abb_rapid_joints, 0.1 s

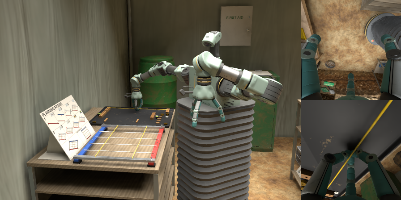R joints 58 95 -97 52 -82 74 -127, 178 -796 27, 0 0 -100, -56 -83 0, 0, tips 0 -7 146, 6 4 146, -6 4 146. L joints 119 72 -91 107 -132 148 -111, 383 415 328, 0 0 -100, 0 -100 0, 142, tips 0 82 147, 71 -41 147, -71 -41 147. Torso joints 357. Base. Camera 1114 1446 743, -41 -87 -26, -90 43 -2
T_ROB_R: MoveAbsJ [58.5,95.2,-96.9,51.8,-82.3,74.0,-127.0], vmax, fine, tool0;
T_ROB_R: g_MoveTo 0.0;
T_ROB_R: Set_thumb [0.0,-6.9,146.5];
T_ROB_R: Set_index [6.1,3.7,146.4];
T_ROB_R: Set_middle [-6.2,3.9,146.2];
T_ROB_L: MoveAbsJ [119.1,71.7,-90.8,107.2,-132.1,147.5,-110.7], vmax, fine, tool0;
T_ROB_L: g_MoveTo 142.1;
T_ROB_L: Set_thumb [0.0,82.0,146.6];
T_ROB_L: Set_index [71.1,-41.1,146.5];
T_ROB_L: Set_middle [-71.1,-41.0,146.5];
Set_torso [356.6];
Set_base [0.0,0.0,0.0];

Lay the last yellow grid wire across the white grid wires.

T_ROB_R: MoveAbsJ [59.0,97.1,-92.9,53.6,-87.2,77.8,-126.7], vmax, fine, tool0;
T_ROB_R: Set_thumb [0.0,-0.6,143.5];
T_ROB_R: Set_index [-1.1,-0.9,141.8];
T_ROB_R: Set_middle [1.0,-0.7,141.7];
Set_base [0.2,-0.1,0.0];
